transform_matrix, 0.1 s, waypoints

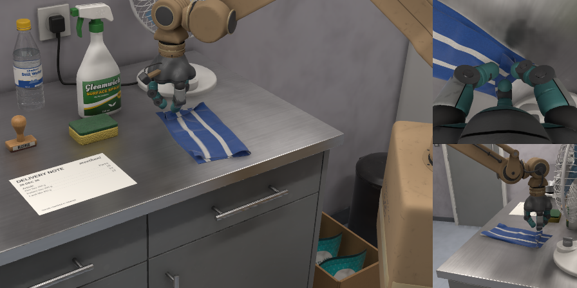R 672 -169 51, 0 0 -100, 58 -81 0, 20, tips 0 -20 119, 18 10 119, -18 10 120. Camera 353 1320 770, 12 -87 -48, -99 -16 3
matrix: 0.814 0.581 -0.002 0.672 0.581 -0.814 -0.003 -0.169 -0.003 0.001 -1.000 0.051; gripper: 0.020; thumb: 0.000 -0.020 0.119; index: 0.018 0.010 0.119; middle: -0.018 0.010 0.120

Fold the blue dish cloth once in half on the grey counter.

matrix: 0.703 0.711 0.007 0.665 0.711 -0.703 -0.002 -0.159 0.003 0.007 -1.000 0.058; gripper: 0.021; index: 0.018 0.011 0.119; middle: -0.018 0.011 0.120
